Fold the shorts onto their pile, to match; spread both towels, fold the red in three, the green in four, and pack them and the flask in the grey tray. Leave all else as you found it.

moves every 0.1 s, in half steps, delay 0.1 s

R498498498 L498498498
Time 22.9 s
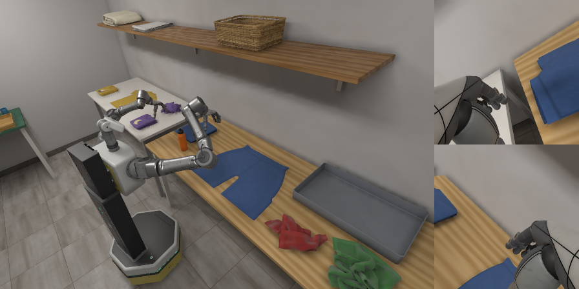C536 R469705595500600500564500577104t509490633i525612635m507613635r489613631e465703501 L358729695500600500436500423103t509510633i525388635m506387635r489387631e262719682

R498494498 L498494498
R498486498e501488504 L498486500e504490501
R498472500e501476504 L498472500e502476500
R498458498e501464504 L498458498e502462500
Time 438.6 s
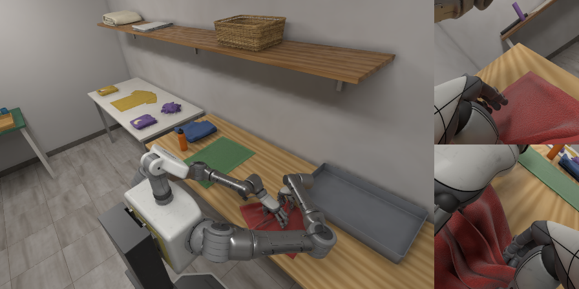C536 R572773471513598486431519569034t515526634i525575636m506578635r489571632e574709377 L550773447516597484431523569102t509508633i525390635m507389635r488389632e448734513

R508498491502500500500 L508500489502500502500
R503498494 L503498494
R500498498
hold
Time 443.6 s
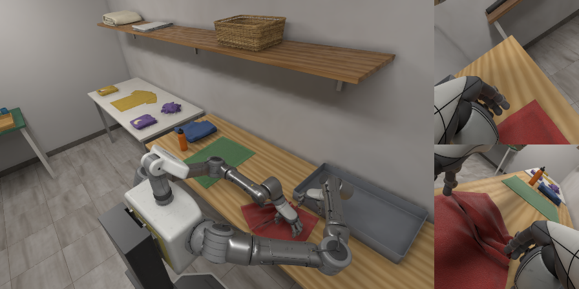C536 R595756450498600502427497568081t511503634i525601636m506599636r489599631e576702358 L559756422497600502427496569077t511496634i525401636m507402635r489401632e475714497

R510524485t501504500m500496500 L530524452497498495500i500504500r500504500
R508516489504500503500t501504500i500496500 L522516465497500495500e517496468
R503508494i500496500 L511508482t500494500m500501500e510490487
Rt500505500m500498500 Lt500499500m500499500e507492495
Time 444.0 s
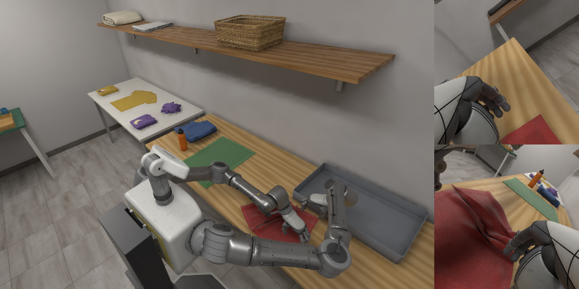C536 R598761447495600504427493568072t512507634i525596636m506594636r489595631e575704357 L565761413499600500427500568070t512492634i525405636m507406635r489405632e480716488

Rt500499500i500501500m500499500 Li500501500m499500500
Rt500499500i500499500 L496498499m499500500
Lm500501500
Lt500501500m501500500
R496502499 L496500499
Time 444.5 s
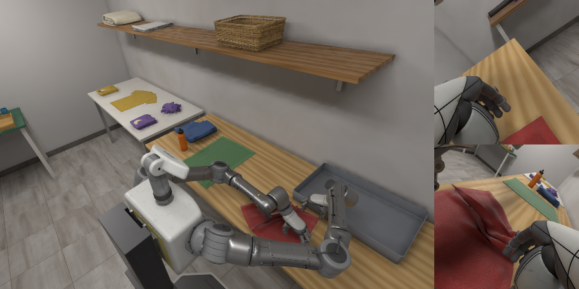C536 R598762447495600504427493568069t512508634i525594636m506593636r489595631e575705357 L565761413500600500427500568068t512491634i525406636m506406635r489405632e480715487

R498510500 L498508500e502494498
R498520498 L498520498e504488499
R500532498 L500532498502498500500e507486495
R501540496 L500540498e509484493
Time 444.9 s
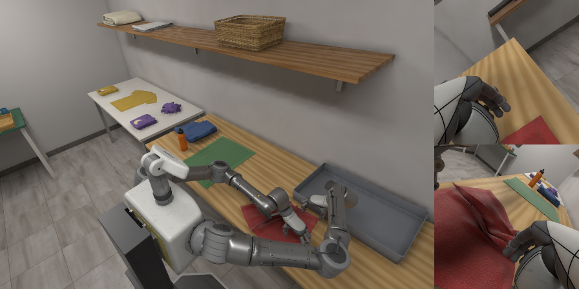C536 R598764447495600504427493568069t512508634i525594636m506593636r489595631e575706358 L565764412500600500427500568069t512492634i525406636m507406635r489405632e480714488

R501542496502500500500 L500542498502500500500e509482493
R498538498 L500540498e509484491
R498532498 L498532498e508490491
R498522500500500500500 L498522498e505490493
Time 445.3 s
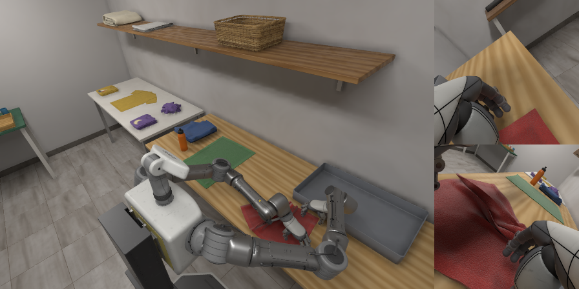C536 R598773447494600505427492568069t512508634i525594636m506593636r489595631e574710359 L566772412499600501427499568069t512492634i525406636m507406635r489405632e482711487

R498518500 L498518500500500500500e506494491
R496514499 L498516500e503496492
R496512499 L496512499e505492495
R496510499 L496506501e507490495
